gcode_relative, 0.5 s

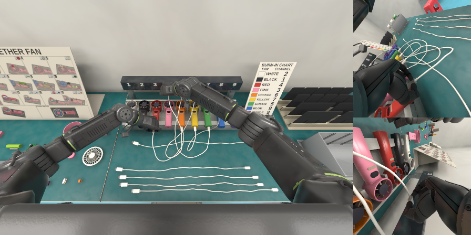R 652 45 149, 68 0 -73, -3 100 -4, 5, tips 16 26 90, 15 50 92, 5 38 52, -9 36 47, -18 35 43. L 463 113 72, 14 -3 -99, 1 100 -3, 3, tips 15 -28 90, 15 -49 91, 6 -38 52, -9 -37 47, -19 -35 42. Base. Head 0 56. Camera 126 1 695, 56 0 -83, 0 -100 0

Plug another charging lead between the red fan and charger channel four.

T1 G91 G1 X5.8 Y0.4 Z-2.5 A0.0 B0.0 C0.0 S0.0
T2 G91 G1 X10.6 Y-0.7 Z-17.6 A-0.5 B1.2 C-0.4 S0.0
T2 M100 (thumb) 0.5 -2.2 -1.1
T2 M100 (index) 0.7 2.2 -1.5
